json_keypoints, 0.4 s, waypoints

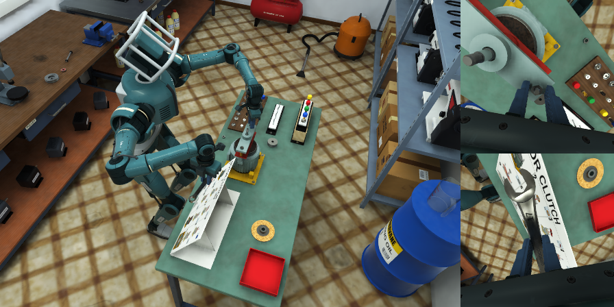R 430 -346 1101, 0 0 -100, 98 -20 0, 17. L 504 126 1000, 0 0 -100, -49 87 0, 26. Base. Camera 699 -1061 2150, -16 63 -76, 96 29 4
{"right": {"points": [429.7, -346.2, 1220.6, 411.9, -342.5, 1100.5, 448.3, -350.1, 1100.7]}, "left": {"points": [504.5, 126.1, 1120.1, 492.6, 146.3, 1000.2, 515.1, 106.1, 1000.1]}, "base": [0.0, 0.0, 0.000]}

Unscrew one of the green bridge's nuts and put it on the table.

{"right": {"points": [429.8, -346.4, 1221.4, 420.5, -344.4, 1101.4, 440.1, -348.5, 1101.5]}, "left": {"points": [505.4, 126.0, 1119.9, 513.5, 147.2, 999.9, 495.1, 104.9, 1000.0]}}
